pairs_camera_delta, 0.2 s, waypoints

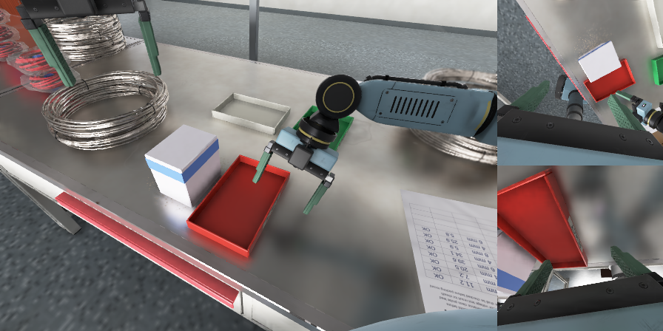R 70 54 475, -38 82 42, 83 50 -23, 110. L -200 -140 339, 0 71 70, 95 -21 22, 110. Camera 455, 0 -71 -70

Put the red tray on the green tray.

R: position x=-21 y=+7 z=-11 rotation rx=+1.0 ry=+1.4 rz=-4.3 | L: position x=+0 y=+0 z=-1
